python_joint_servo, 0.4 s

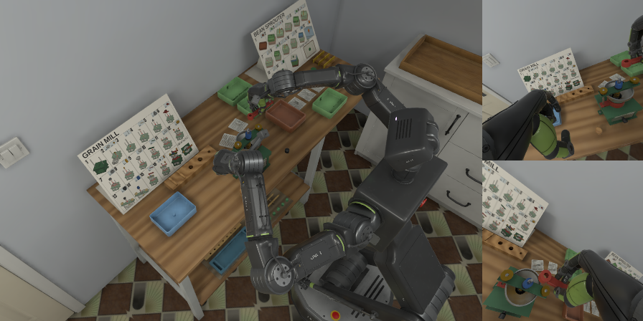R joints 120 -2 -92 60 -97 89 -112, 562 62 314, 0 0 -100, 99 -13 0, 11, tips 14 31 125, 24 56 126, 6 57 125, -10 43 56, -22 42 51. L joints 148 71 -114 108 99 -78 52, 445 315 319, 4 -26 -96, -99 -17 1, 23, tips 16 -21 107, 17 -73 107, 7 -43 74, -10 -40 66, -21 -39 60. Torso joints 340. Base. Camera -39 780 1287, 41 -42 -81, -73 -68 -1
right.servo_j([2.094, -0.030, -1.607, 1.047, -1.691, 1.552, -1.955])
right.gripper.move(0.011)
right.move_thumb(0.014, 0.031, 0.125)
right.move_index(0.024, 0.056, 0.126)
right.move_middle(0.006, 0.057, 0.125)
right.move_ring(-0.010, 0.043, 0.056)
right.move_little(-0.022, 0.042, 0.051)
left.servo_j([2.577, 1.236, -1.997, 1.887, 1.724, -1.366, 0.903])
left.gripper.move(0.023)
left.move_thumb(0.016, -0.021, 0.107)
left.move_index(0.017, -0.073, 0.107)
left.move_middle(0.007, -0.043, 0.074)
left.move_ring(-0.010, -0.040, 0.066)
left.move_little(-0.021, -0.039, 0.060)
torso.move(0.340)
base.move(0.000, 0.000, 0.000)

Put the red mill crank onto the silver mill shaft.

right.servo_j([2.040, -0.019, -1.638, 1.138, -1.726, 1.507, -1.880])
right.gripper.move(0.000)
right.move_thumb(0.017, 0.052, 0.118)
right.move_index(0.021, 0.045, 0.122)
right.move_middle(0.006, 0.048, 0.120)
left.servo_j([2.575, 1.236, -1.997, 1.886, 1.724, -1.364, 0.902])
left.move_thumb(0.016, -0.020, 0.107)
left.move_little(-0.021, -0.039, 0.059)
